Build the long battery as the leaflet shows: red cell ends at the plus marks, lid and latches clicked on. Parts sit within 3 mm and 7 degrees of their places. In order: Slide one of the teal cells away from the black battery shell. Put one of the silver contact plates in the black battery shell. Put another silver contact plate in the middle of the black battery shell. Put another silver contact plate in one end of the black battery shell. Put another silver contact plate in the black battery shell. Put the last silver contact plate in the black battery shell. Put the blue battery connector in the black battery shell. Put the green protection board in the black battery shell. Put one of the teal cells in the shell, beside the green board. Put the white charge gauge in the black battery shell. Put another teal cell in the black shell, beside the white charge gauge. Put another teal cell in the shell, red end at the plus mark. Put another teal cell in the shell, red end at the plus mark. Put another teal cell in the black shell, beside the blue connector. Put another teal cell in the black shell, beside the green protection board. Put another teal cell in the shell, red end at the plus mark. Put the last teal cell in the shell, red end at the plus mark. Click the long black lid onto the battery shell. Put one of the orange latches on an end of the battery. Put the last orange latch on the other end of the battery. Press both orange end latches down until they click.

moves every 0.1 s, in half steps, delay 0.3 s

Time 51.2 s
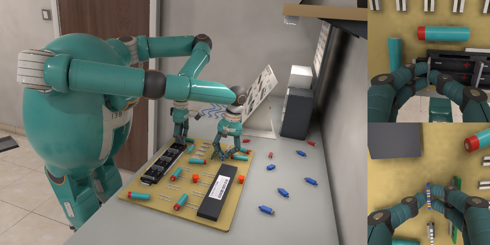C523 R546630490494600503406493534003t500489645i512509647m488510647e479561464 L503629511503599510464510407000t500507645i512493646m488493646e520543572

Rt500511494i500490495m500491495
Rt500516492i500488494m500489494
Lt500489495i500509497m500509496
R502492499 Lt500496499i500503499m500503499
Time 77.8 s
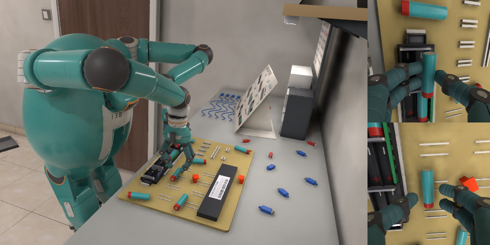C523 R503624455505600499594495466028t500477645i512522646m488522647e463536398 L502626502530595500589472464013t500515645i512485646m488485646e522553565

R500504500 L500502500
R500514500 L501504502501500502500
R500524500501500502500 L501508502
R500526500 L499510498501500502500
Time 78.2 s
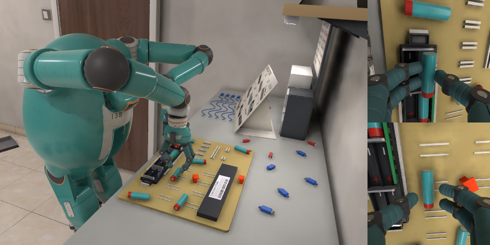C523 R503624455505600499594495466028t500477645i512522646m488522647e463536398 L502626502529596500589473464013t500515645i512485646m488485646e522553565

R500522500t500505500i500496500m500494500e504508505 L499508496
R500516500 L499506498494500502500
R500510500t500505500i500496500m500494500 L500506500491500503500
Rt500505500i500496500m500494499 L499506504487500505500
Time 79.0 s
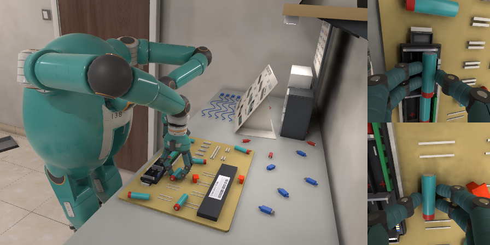C523 R503631455504600499594496466016t500483646i512517647m488515647e464539399 L501629502525597493591474467013t500515645i512485646m488485646e521555571

Rt500516493i500491496m500489495
Rt500517493i500489496m500487495 Lt500491496i500507497m500508497
Ri500489496 Lt500498500i500501500m500501500
Lt500501500i500499500m500499500
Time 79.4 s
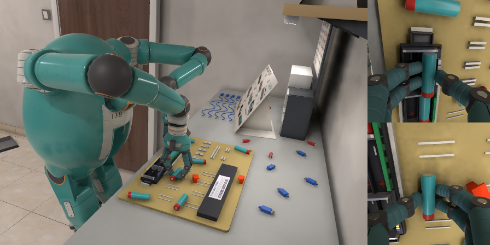C523 R503631455504600499594496466014t500484645i512516646m488514646e464539399 L502629502525597492591474467013t500515645i512485646m488485646e520556572

Rt500515494m500487495 Lt500502500i500498500m500497500
L500500500t500503499i500496500m500496500
Lt500503500m500496500
Lt500503500i500498500
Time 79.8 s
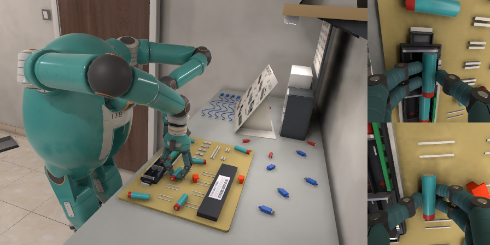C523 R503631455504600499594496466013t500485645i512516646m488514647e464539399 L502629502525597492591474467017t500517646i512483646m488483647e520556572

Lt500502500i500499500
Lt500502500i500499500
hold
R500496500 L500496500i500499500
R500488500 L500490500
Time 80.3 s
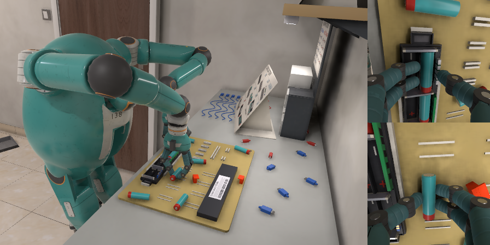C523 R503631455504600499594496466013t500485645i512516646m488514647e464539399 L502629502525597492591474467024t500521645i512480646m488479647e520555572

R501478502 L500482500
R498470505 L504476501
R495468515501500497500 L516472503500494500500t500502500i500499500m500499500
R489470534502500493500 L537476504501480504500
R481476558500500489500 L565482502502462510500t500501500i500499500
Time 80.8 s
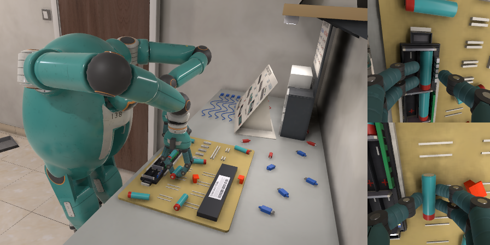C523 R503627455504600499594496466013t500485645i512516646m488514647e463537399 L502627502525597492591474467025t500522645i512479646m488479647e520553573

R472484587500500483500 L598486505503444514500e497484516
R466492601501500478500 L620492508502434516500e498488511
R465504604503500480500 L626496508497432516500
R469512590502502482500 L627502510495430517500
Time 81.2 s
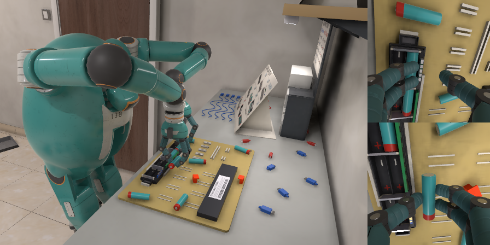C523 R500622464511599499593490466013t500485645i512516646m488514647e466533404 L512622503521598498597479486028t500523645i512478647m488478647e520550576

R477518566502502487500 L629506509495430515500
R486516539502500493500 L627510510494432513500
R493510517501500497500 L618514509491436512500
L601518508491446510500
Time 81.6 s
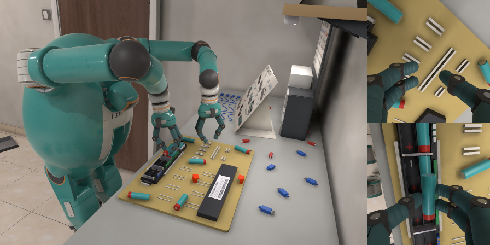C523 R493623485525597500591477465013t500485645i512516646m488514647e474535418 L539622505507600504593492537028t500523645i512478647m488478647e520551575

L573520508493460505500
L546516505496474501500
L520508501
hold
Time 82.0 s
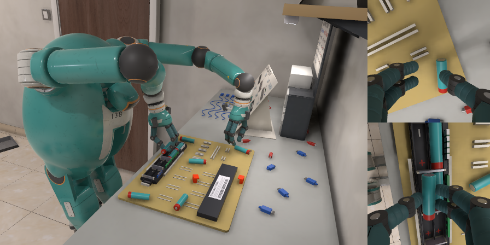C523 R491625489527596501590475465013t500485645i512516646m488514647e475536420 L562625507497600500568502573028t500523645i512478647m488478647e521556567

hold
R502506499498496501500 L502512499
R501512497497492499500 L501522497499500498500
R499512496497494499500 L501528497
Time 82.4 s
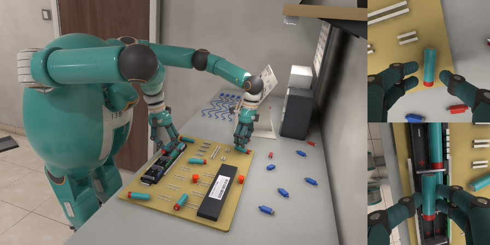C523 R491625489527596501590475465013t500485645i512516646m488514647e475536420 L566626507497600499563503578028t500523645i512478647m488478647e521557566

R499508496e501498504 L500526500t500496500i500504500m500505500
R499506498496500501500 L500520500t500495500i500505500
R500506500492500503500 L500512500i500505500m500505500
R501506502489500504500 Lt500495500i500505500m500506500
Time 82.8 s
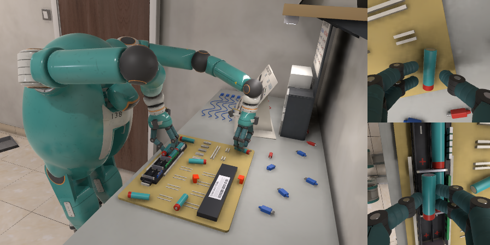C523 R492627488527596501591474469013t500485645i512516646m488514647e476536421 L566631507497600498563503578027t500523645i512478647m488479647e521560566

R501504504487500505500 Lt500496500i500505500m500505500
R501502502491500503500 Lt500495500i500505500m500501500
Lt500497499i500502499m500503499
Lt500491496i500506497m500508497
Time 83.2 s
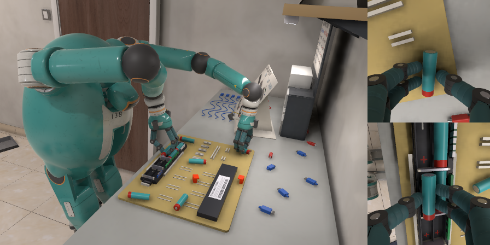C523 R492628488525597494592475470013t500485645i512516646m488514647e477536426 L566633507498600498563503578017t500518646i512484647m488484647e521560565

L499504498500500500500t500485493i500510495m500512495
Lt500483493i500511496m500513495
Rt500511496i500491497m500490496 L497500499i500511496
Rt500504499i500497499m500497499 L497492499
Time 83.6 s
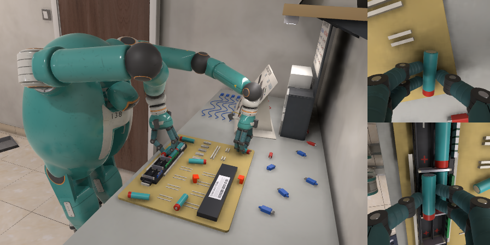C523 R491628488524597492592475471013t500485645i512516646m488514647e478536427 L566633507498600498563503578014t500517645i512486646m488486647e521560565

Rt500499500i500501500m500501500 L499482498
Rt500498500i500502500m500502500 L497470499
R500500500t500497500i500503500m500503500 L489466500500502500500
R500494500t500497499i500505500m500505500 L474470499502514499500
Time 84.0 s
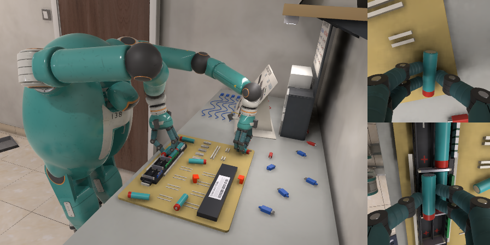C523 R491628488524597492592475471014t500484645i512516646m488515647e478536427 L566632507498600498563503578013t500516645i512486646m488486647e521560566

R502488499t500497499 L453476498506528498500
R501482497t500498500i500502500m500504500 L422482496508542497500
R501478491t500497500i500502500m500503500 L401486495509552497500
R505478473501500504500 L388490496509556497500
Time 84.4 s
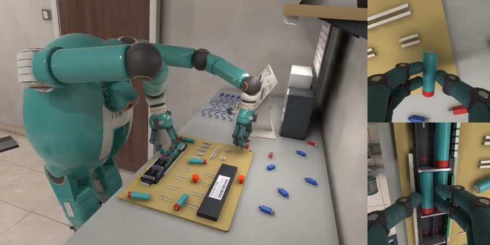C523 R491627488524597492592475471021t500480645i512519646m488518647e477535427 L562626507498600499568502573013t500516645i512486646m488486647e521556569

R513480453502502506500 L387494494509558495500
R519486423503504508500 L387498494509558495500e499482504
R524490400503506508500 L385500494509558495500
R525492391503506509500 L385502494506558494500
